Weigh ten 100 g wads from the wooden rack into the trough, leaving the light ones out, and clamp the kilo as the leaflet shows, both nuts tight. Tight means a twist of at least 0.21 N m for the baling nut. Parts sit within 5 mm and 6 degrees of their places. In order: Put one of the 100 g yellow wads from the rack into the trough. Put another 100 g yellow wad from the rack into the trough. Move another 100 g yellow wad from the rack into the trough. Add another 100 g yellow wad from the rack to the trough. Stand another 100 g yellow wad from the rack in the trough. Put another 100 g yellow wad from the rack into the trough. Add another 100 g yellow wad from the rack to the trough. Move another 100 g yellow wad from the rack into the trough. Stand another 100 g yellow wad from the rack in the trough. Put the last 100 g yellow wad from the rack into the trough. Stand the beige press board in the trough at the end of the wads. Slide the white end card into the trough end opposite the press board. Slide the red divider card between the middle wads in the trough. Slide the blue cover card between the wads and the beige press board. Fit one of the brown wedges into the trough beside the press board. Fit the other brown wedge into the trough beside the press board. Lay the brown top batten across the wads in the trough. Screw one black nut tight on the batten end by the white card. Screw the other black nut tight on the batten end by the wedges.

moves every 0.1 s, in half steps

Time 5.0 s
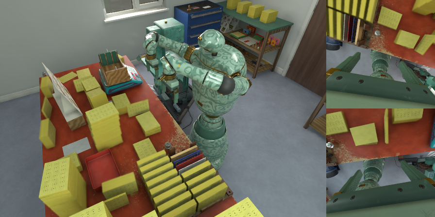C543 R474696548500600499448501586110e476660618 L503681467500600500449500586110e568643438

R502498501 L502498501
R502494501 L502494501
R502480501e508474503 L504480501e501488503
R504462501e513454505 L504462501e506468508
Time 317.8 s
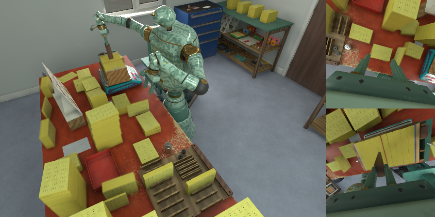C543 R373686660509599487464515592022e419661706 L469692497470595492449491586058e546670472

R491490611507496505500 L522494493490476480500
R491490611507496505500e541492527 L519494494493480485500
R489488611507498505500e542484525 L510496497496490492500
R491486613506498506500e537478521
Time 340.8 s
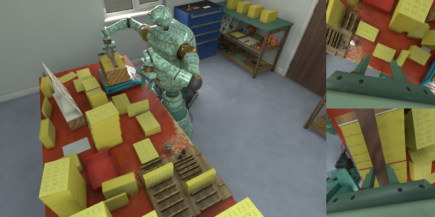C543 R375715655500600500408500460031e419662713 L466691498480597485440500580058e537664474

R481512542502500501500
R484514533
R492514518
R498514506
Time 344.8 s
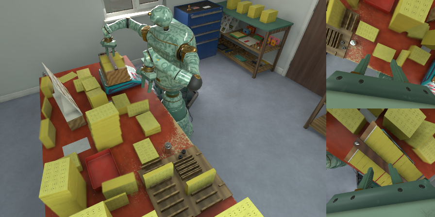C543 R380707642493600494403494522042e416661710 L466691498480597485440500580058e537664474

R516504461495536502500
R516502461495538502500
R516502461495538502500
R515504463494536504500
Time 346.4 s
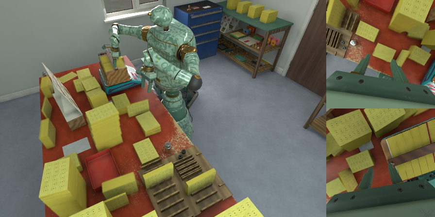C543 R392711608477597497477497597042e393664682 L466691498480597485440500580058e536664474

R517502464494538504500
R516502467495536502500
R509502480496522501500
hold
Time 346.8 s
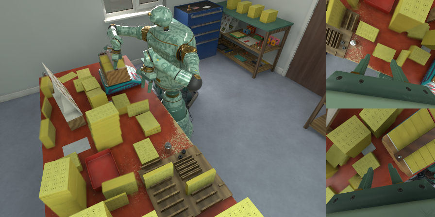C543 R395711603475597499498500600042e389662673 L466691498480597485440500580058e536664474

hold
R502498501
hold
B501504505
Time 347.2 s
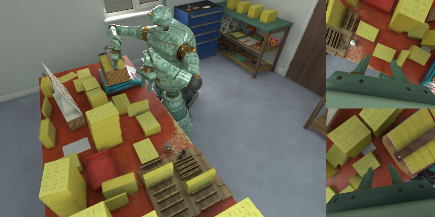C543 R395711602475597499498500600042e389662673 L466691498480597485440500580058e536664474

B503512515
B505521527
B507529537
B509537547
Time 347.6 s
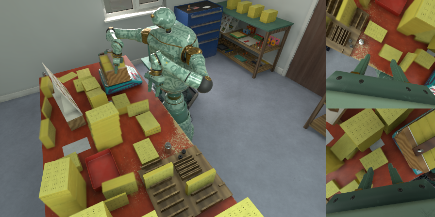C543 R400711582476597497488501599042e389662656 L481691485482597483433500574058e550664469

B510544556
B511550563
R503498499 B512556569
B513560574
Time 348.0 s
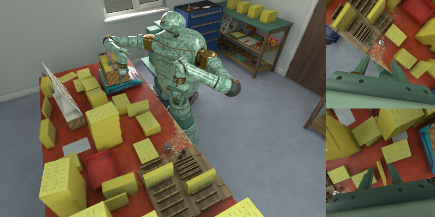C543 R418711541477597492469500595042e392662613 L516691461485597480420500559058e585664459

B513562577
B512564580
B512564580
B513562577
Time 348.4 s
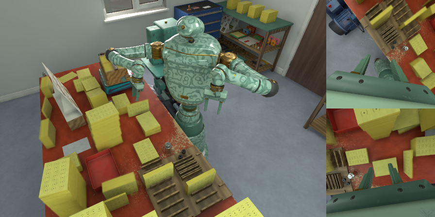C543 R445711501479597487450500587042e407662561 L558691443490597478409500541058e631664456

B513559574
B512554569
B510550562
B509544554
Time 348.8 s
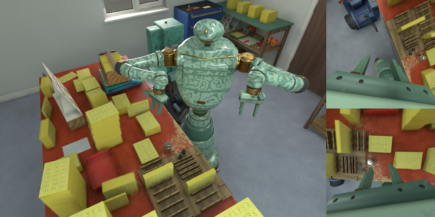C543 R481711468482597483433500574042e431662519 L603691435495597476402500522058e672664463

B509536546
B507528536
B505520525
B503511514
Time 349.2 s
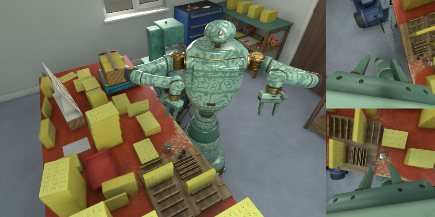C543 R503711453484597481425500566042e447662498 L629691435497597475401500510058e693664470

hold
hold
hold
hold
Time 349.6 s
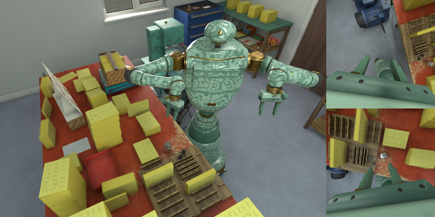C543 R503711453484597481425500566042e448662497 L629691435498597475400500510058e694664471

hold
R518528491505484498504
R536558483510470497500
R543572479512464496500
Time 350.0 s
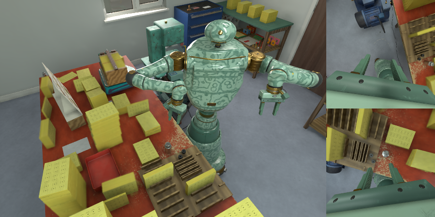C543 R507717451487598483418499557046e450666494 L629691435498597475400500510058e694664471

R544570477512464496500
R543570479512464496500
R543570481512464496500
R540570482512462496500
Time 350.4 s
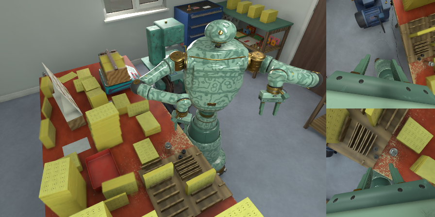C543 R517734446494599492405497530046e457677487 L629691435498597475400500510058e694664471

R536570483512464496500
R528572486510470497500
R520572492505474498500
R510572497503478497500
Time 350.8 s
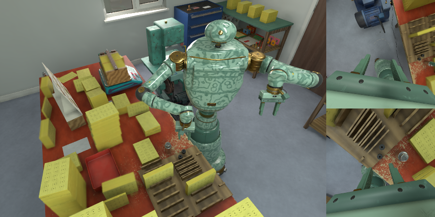C543 R523750443497600498400497508046e463687483 L629691435498597475400500510058e694664471

R504574499504480495500
R502574501503482497500
R501568503501482496500e512544515
R501542503
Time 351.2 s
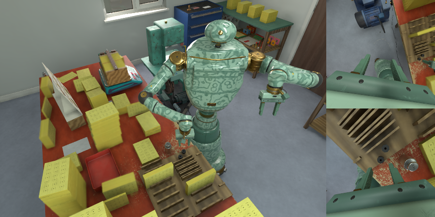C543 R523764443500600500400500496046e466696485 L629691435498597475400500510058e694664471

R499516502
hold
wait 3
R500498500
R502498501
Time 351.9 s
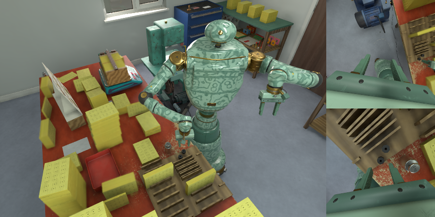C543 R523766443500600500400500495046e466698486 L629691435498597475400500510058e694664471

hold
hold
hold
R499530502
R497560501502498501500
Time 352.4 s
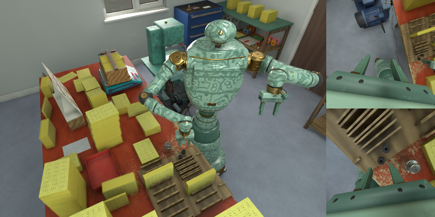C543 R523766443500600499400500495046e466699486 L629691435498597475400500510058e694664471

R499566502
R499556502
R499542502
R499530502
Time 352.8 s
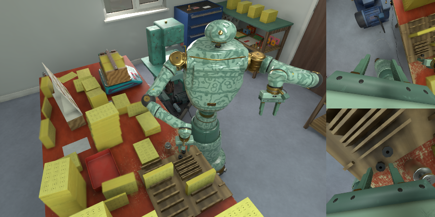C543 R523781444500600501400500494046e470705487 L629691435498597475400500510058e694664471

R501526503
R500524500
R500516500
hold
